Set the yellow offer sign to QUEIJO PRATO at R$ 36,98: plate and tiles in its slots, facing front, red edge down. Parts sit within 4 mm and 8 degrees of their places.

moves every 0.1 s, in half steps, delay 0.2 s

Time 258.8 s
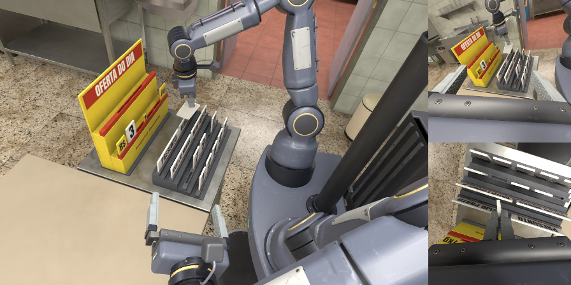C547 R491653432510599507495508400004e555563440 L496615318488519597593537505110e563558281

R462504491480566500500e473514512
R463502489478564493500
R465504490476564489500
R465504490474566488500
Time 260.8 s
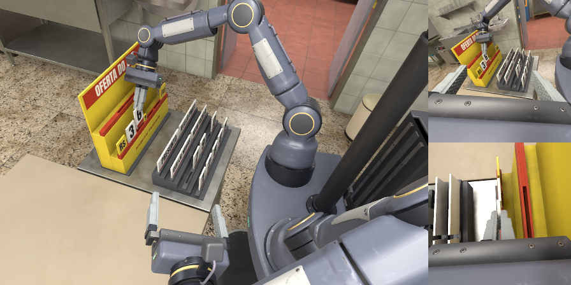C547 R447660429482581444405500530004e528582448 L496615318487519597593537505110e563558281

R501498498
hold
hold
hold
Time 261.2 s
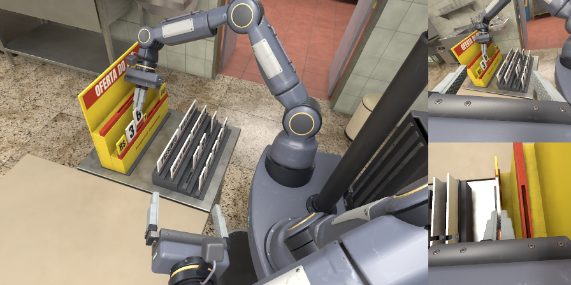C547 R447660429482581444405500530004e528582448 L496615318488519597593537505110e563558281

R503500500
R504502501501502498500
R504506501
R503506500
R503508500
R503508500
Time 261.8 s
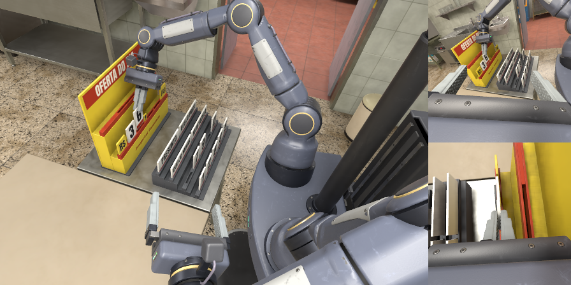C547 R447661429482581445405500531004e528582448 L496615318488519597593537505110e563558281

R503510500
R503510500
R503510500
R503508500
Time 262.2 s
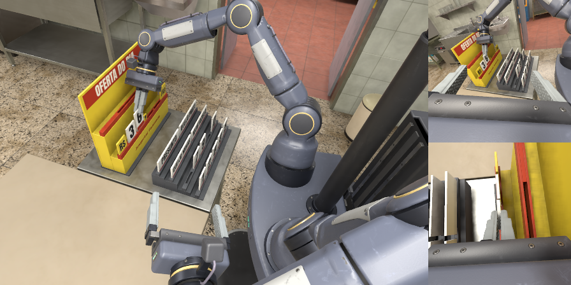C547 R447663429482581445405500531004e528583448 L496615318488519597593537505110e563558281

R501508498
R501508498
R502510501
R502510501
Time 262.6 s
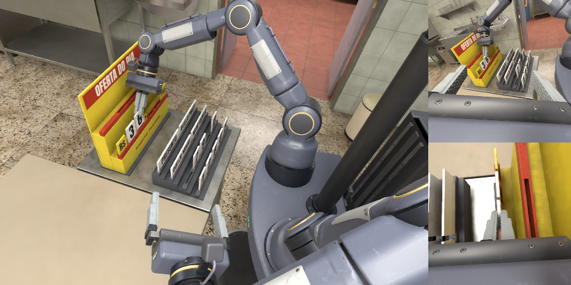C547 R447666429482581445405500531004e527583448 L496615318488519597593537505110e563558281

R503506500
R503502500
hold
hold
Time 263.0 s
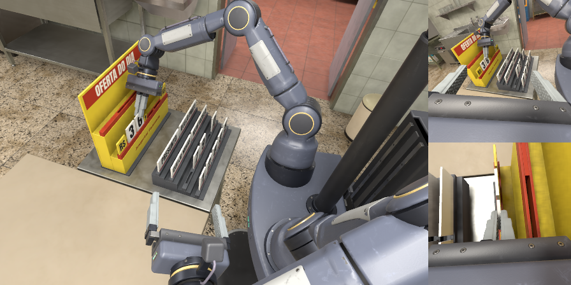C547 R447667429482581445405500531004e527584448 L496615318488519597593537505110e563558281

R503500500500500500516
hold
hold
hold
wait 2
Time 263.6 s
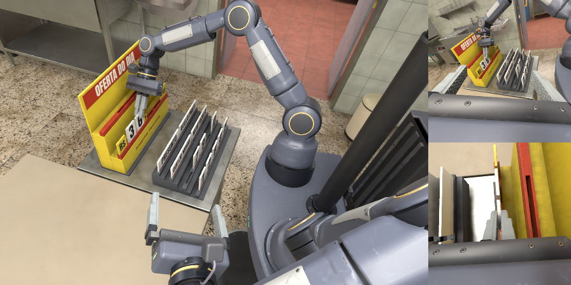C547 R447667429482581445405500531019e527584449 L496615318488519597593537505110e563558281

hold
hold
hold
hold
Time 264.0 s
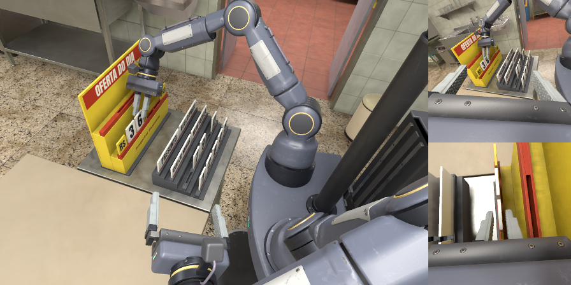C547 R447667429482581445405500531020e527584449 L496615318488519597593537505110e563558281

R500492500
R501482498
R503466500
R510456500
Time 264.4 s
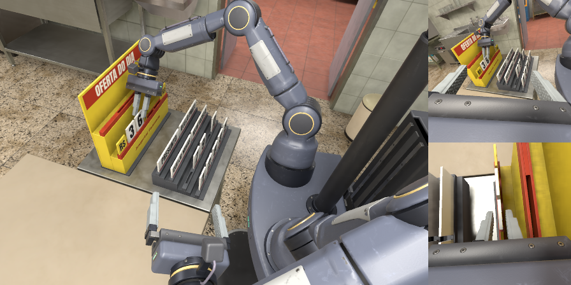C547 R447667429482581445405500531020e527584448 L496615318488519597593537505110e563558281

R525456497499500502500
R543468493497500500500
R567486491496500502500
R587506489494498501500
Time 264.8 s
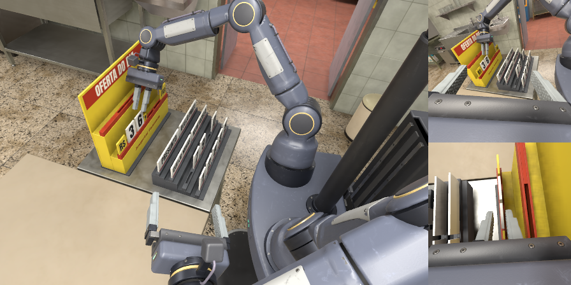C547 R450659429482581444405500531020e533578448 L496615318488519597593537505110e563558281

R599518486493498502500
R604524487493500502500
R607526486493500502500
R607526486494500501500
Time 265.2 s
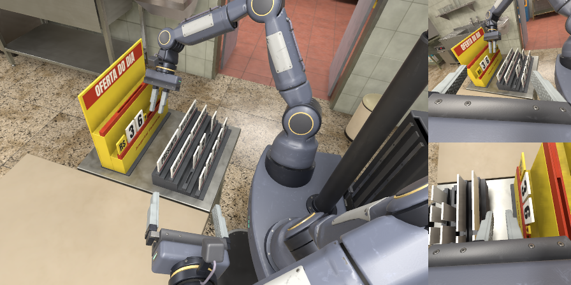C547 R468660426481578441405500530020e546571449 L496615318488519597593537505110e563558281

R602526485494500501500
R598528485494498501500
R583528488496498502500
R569530490496500502500
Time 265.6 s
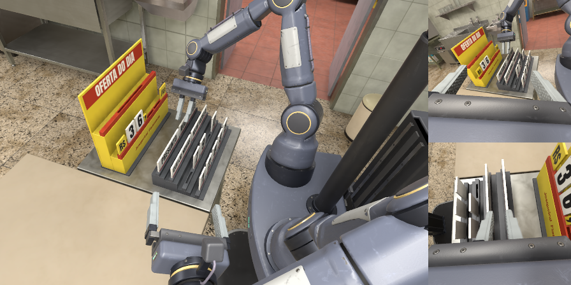C547 R490666424480575438405500531020e557567449 L496615318488519597593537505110e563558281

R547528491
R530524493
R515516497
R508510499
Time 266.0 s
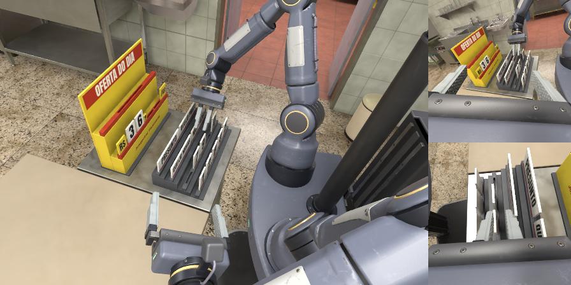C547 R502672421479574436405499530020e560566450 L496615318488519597593537505110e563558281

hold
hold
hold
R503506500
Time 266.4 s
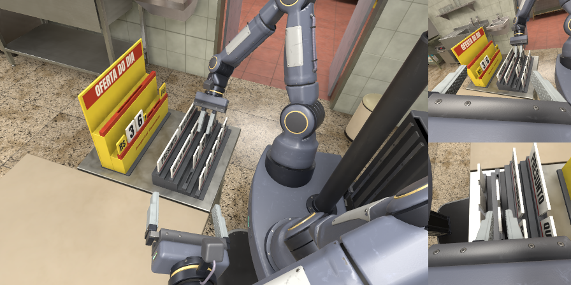C547 R503674421479574436405500530020e560567450 L496615318488519597593537505110e563558281

R503514500e492510514
R503526500e485516519
R503532500e480518520
R503532500501500498500e479518517
